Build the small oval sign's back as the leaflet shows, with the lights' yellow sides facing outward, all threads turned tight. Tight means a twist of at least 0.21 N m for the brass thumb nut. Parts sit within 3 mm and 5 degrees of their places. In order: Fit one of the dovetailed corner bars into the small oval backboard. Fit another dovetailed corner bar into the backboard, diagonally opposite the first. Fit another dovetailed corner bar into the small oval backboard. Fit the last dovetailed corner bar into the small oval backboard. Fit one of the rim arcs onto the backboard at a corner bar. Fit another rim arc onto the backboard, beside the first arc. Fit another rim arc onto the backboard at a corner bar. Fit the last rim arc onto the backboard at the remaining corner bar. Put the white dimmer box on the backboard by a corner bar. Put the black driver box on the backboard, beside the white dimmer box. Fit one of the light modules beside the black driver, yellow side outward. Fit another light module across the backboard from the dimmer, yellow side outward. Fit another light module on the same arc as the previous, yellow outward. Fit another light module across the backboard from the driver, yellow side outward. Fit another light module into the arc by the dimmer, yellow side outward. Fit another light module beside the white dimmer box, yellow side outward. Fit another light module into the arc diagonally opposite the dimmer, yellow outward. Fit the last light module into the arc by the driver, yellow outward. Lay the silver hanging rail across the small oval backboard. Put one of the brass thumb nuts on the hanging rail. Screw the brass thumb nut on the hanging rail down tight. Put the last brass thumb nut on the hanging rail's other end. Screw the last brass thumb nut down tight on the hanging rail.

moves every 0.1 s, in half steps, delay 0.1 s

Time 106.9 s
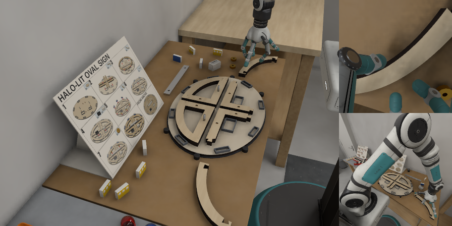C538 R598690599501600499435501576048t500467647i613464629m519526647r481526646l387464629e623546551

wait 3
R496504505
R495508506
R495508506
hold
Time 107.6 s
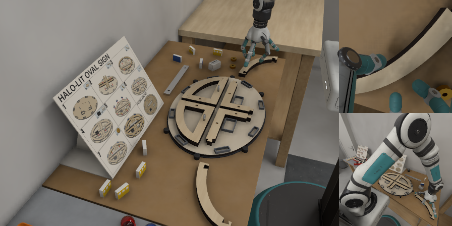C538 R597690600501600499435501576048t500467647i613464629m519526647r481526646l387464629e622546552

hold
R499512502502500501500
R500520503
R500524503
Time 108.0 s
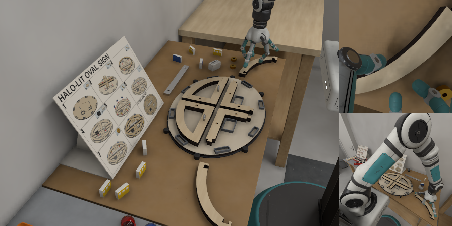C538 R597691600500600500435500576048t500467647i613464629m519526647r481526646l387464629e622547552

R499522504500502500500
R499518502
R499514502
hold
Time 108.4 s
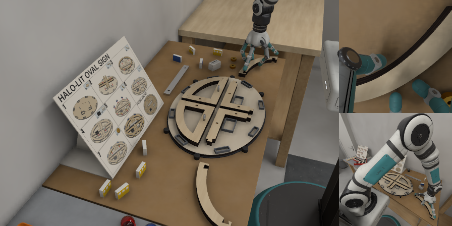C538 R597695599500600500436500577048t500467647i613464629m519526647r481526646l387464629e621549554

R499506504
hold
hold
Rt500510500m496494500r504494500
Rt500514500
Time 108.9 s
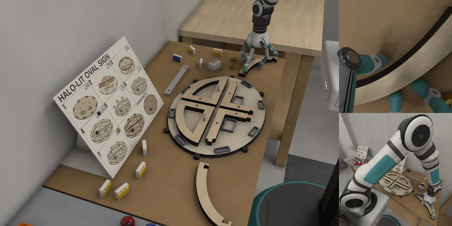C538 R597695600500600500436500577048t500468647i613464629m519526647r481526646l387464629e621549554

Rr504494500
Rm498497500r502497500
Rt500505499
Rt500507498m498497499r502497499
Rt500509497m497496498r503496499
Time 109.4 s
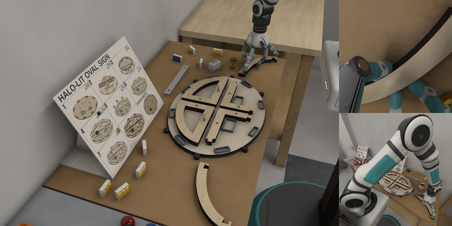C538 R597695600500600500436500577031t500481647i613464629m515521647r485521647l387464629e621549554

Rt500510497m497495498r503494499
Rt500511496m496493497r503492498
Rt500511494m496492496r503491497
Rt500510493m496490496r503490496
hold
R497500503499498502500
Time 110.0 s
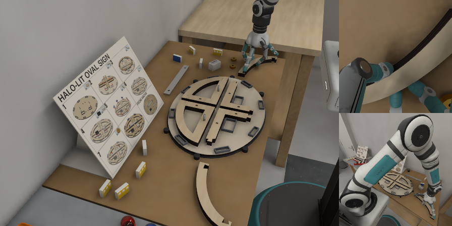C538 R597695600500600500436500577030t500481647i613464629m514521647r485521647l387464629e621549554

R499482502499494502500
R497460497500488500500
R492436482501476498500
R486424461498462499500
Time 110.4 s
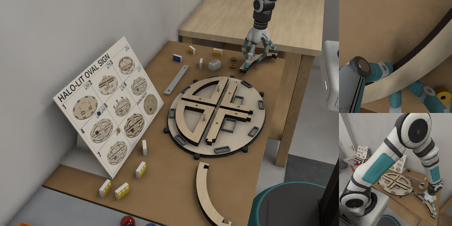C538 R597687598499600501429499570030t500481647i613464629m514520647r485520647l387464629e623543549

R477434435498450499500
R470456413500442500500
R465480400498438499500
R465496400498434499500
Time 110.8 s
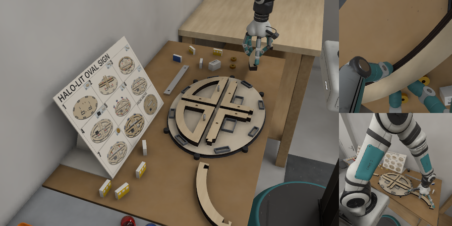C538 R591676580500600501406500535030t500481647i613464629m514520647r485520647l387464629e624533534

R465504403498432499500
R466502405500432500500
R468502406500430500500
R469504407498428499500
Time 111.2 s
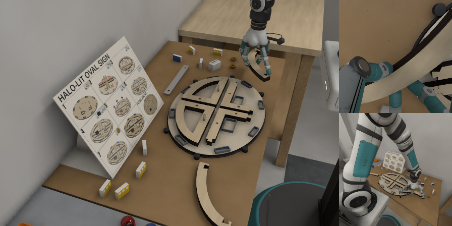C538 R584676558500600502401500484030t500481647i613464629m514520647r485520647l387464629e622529523

R470504410497428500500
R468502412497428500500
R468502412498428499500
R468502412498428499500
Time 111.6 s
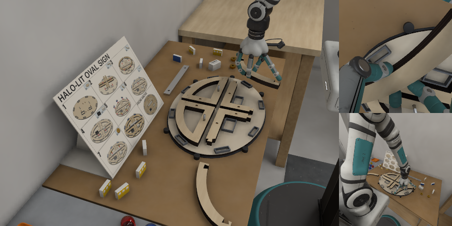C538 R577676538500600502424501435030t500481647i613464629m514520647r485520647l387464629e620527514

R468502412497428500500
R470502410499430502500
R468504409499430502500
R466504407497430500500
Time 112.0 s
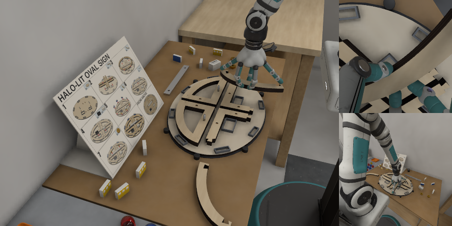C538 R571676517500600502468502405030t500481647i613464629m514520647r485520647l387464629e619526505

R465502406497430500500
R466502405498430499500
R465502400498432499500
R464502398497436500500
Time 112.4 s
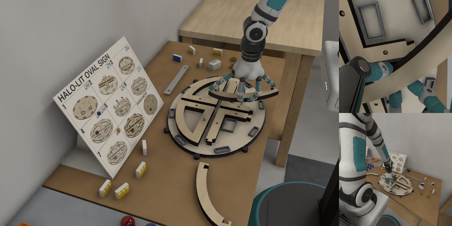C538 R564676496500600502520502402030t500481647i613464629m514520647r485520647l387464629e616527497

R464506398497442500500
R463514402497448500500
R469526417497456500500
R474536435497466500500
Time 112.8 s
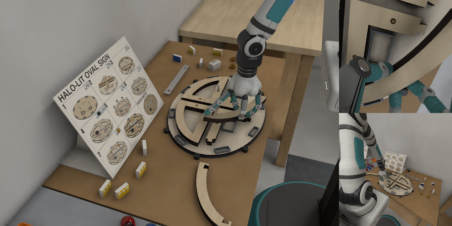C538 R557678475500600501557501418030t500481647i613464629m514520647r485520647l387464629e610530488

R483540462497478500500
R489538482499488502500
R495526496
hold
